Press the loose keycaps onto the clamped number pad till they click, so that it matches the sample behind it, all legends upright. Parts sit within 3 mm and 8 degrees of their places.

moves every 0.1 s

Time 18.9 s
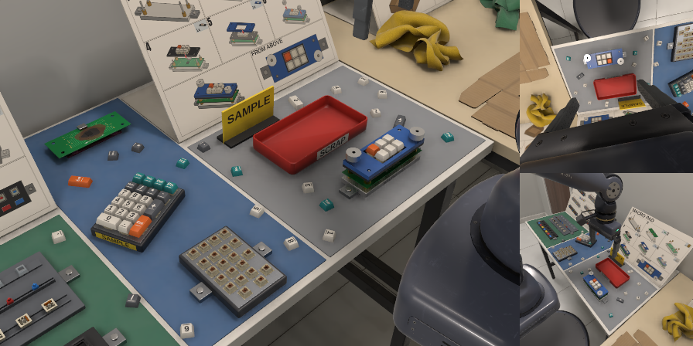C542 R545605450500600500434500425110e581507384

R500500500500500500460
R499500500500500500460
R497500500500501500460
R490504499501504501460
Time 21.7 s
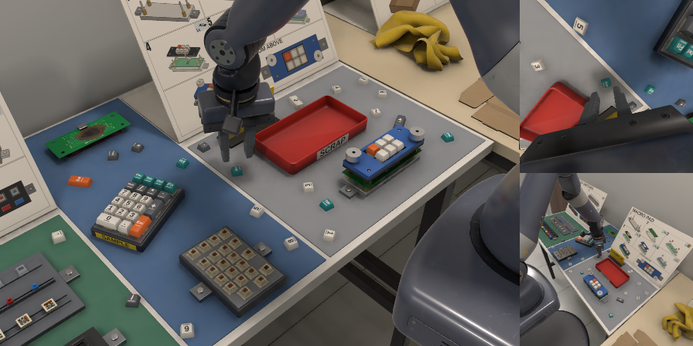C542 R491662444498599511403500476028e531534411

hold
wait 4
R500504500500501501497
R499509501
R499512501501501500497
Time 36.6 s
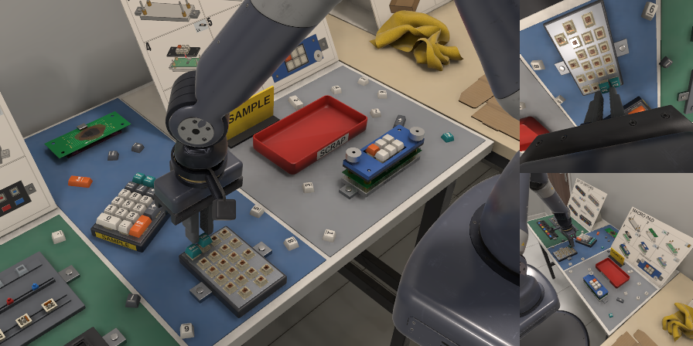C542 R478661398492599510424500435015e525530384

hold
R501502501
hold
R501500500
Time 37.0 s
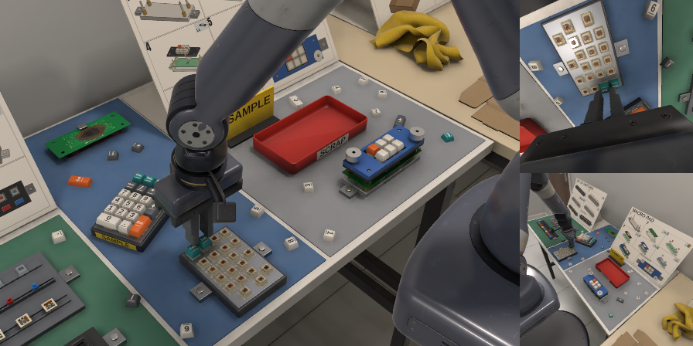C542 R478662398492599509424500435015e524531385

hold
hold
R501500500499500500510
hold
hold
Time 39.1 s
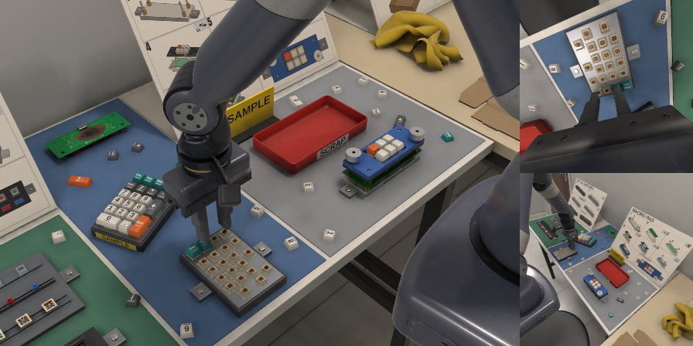C542 R484660399503600502423503436028e525531387

R519485513500510500500
R532478522501516501500
R545478529501523501500
R552482534501527501500
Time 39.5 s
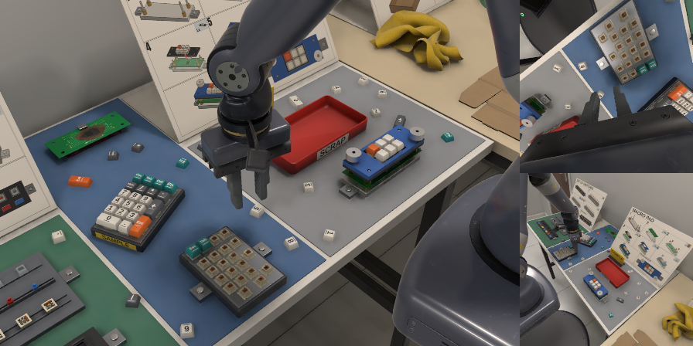C542 R499652409502600502409502460028e537523391

R555489537502529501500
R556495537502529501500
R556499536502529500500
R556499536502529500500
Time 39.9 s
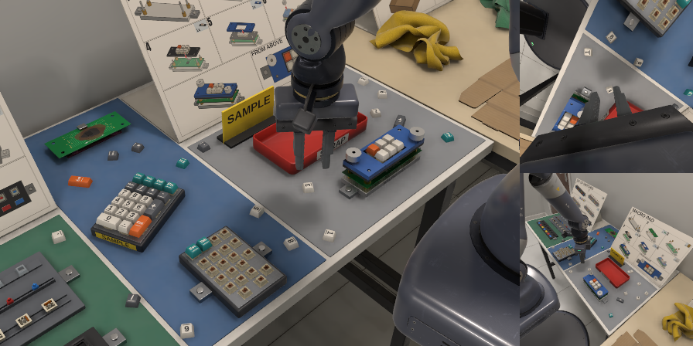C542 R523650425502600504400502502028e551517398

R557499536503529499500
R556500536503529499500
R556500536503529499500
R556500535503529499500
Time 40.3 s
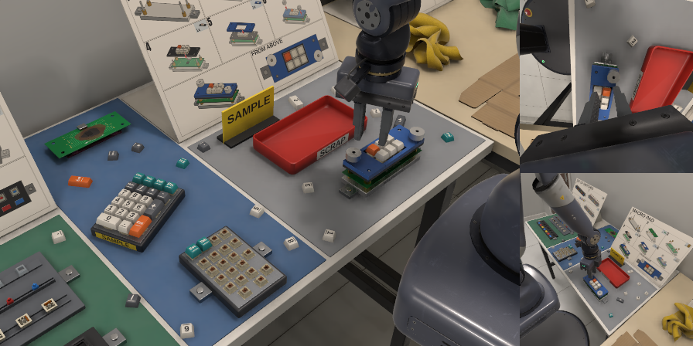C542 R547650441504600506410501544028e563515406

R556500536502529499500
R555500535502529499500
R554502535502529498500
R554506534502528498500
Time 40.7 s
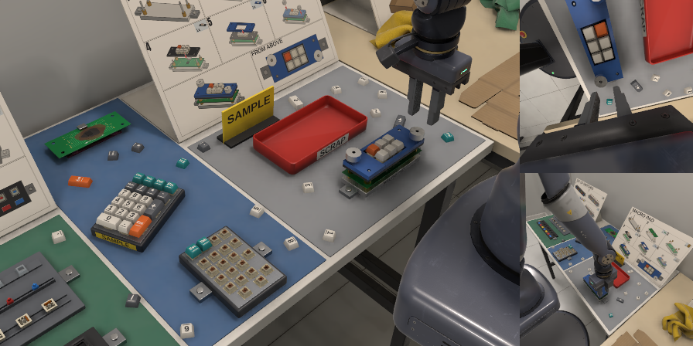C542 R571651456507600505438501578028e574517415

R546515529502524498500
R539523525502520498500
R527525518501514498500
R516523510501509498500
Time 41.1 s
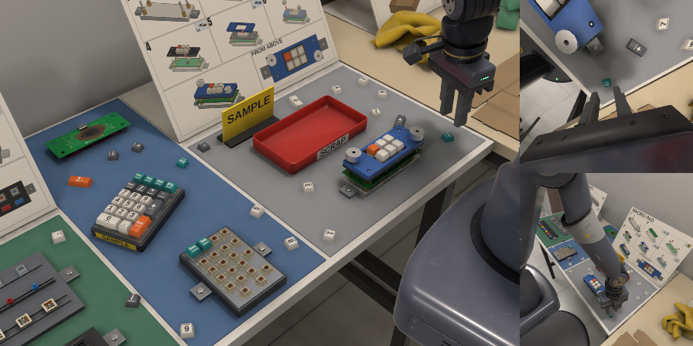C542 R586660465510599504461501592028e581524427

R507517505
R502509502
R501503501500500500500
hold
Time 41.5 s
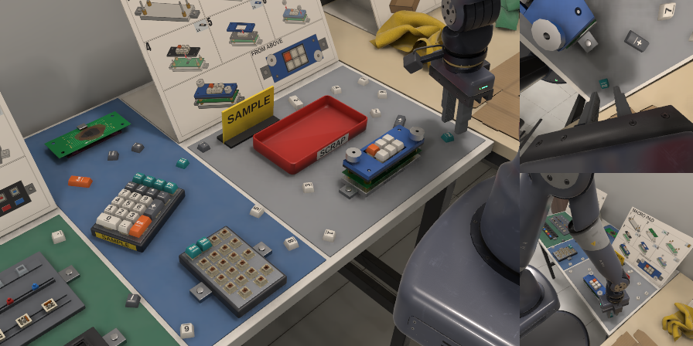C542 R588664466511599504463500593028e582527432

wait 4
R499500500
hold
R499500499
hold
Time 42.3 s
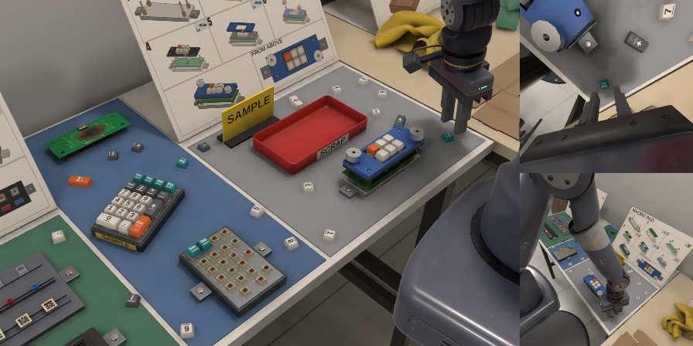C542 R587664466511599504463500593028e582527432

hold
R500499500
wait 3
R502504499500501500497
R503508499
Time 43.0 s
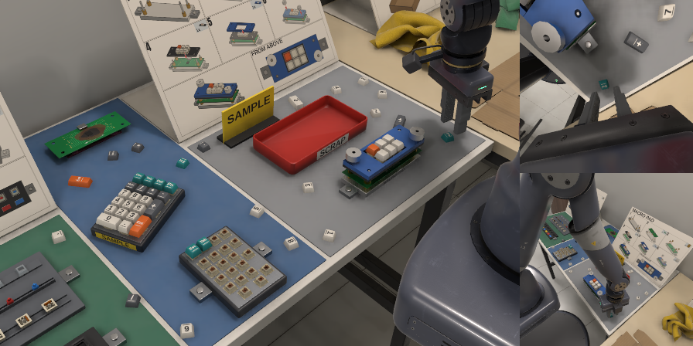C542 R587664466511599504463501593026e582528433

R502510500501501500497
R501509500
R501507499500500500497
R501503499
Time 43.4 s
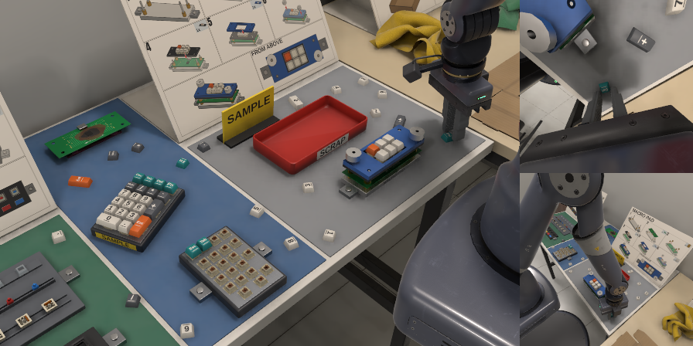C542 R588668465511599504464500593020e582530436

R500501500500500500497
hold
R500500500500500500497
hold
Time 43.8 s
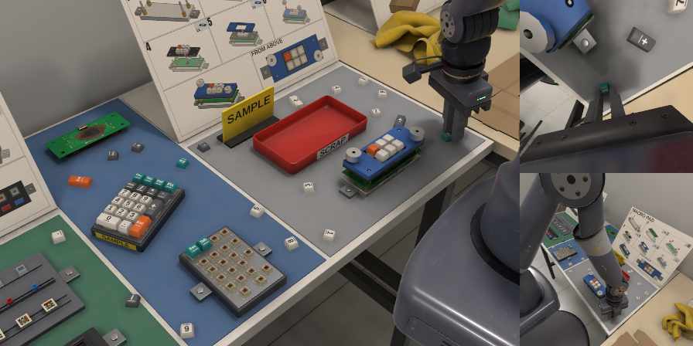C542 R588669466511599504464500593015e582531436

R500499499500500500496
R500497499
R500493499500500500496
R497484498500499500500
